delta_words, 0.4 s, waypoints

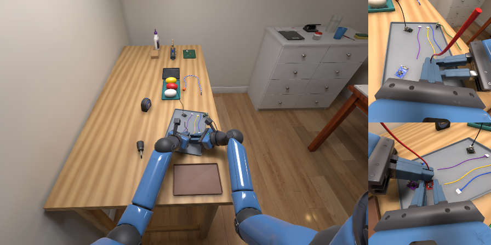R 38 685 555, -76 51 40, 47 0 88, 21. L 12 669 567, 38 55 74, 88 3 -47, 1. Camera 707, 0 72 70, 100 0 0

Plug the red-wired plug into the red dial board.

R right 0 tipaway 0 close 21 L down 1 away 1 tipaway 0 close 1
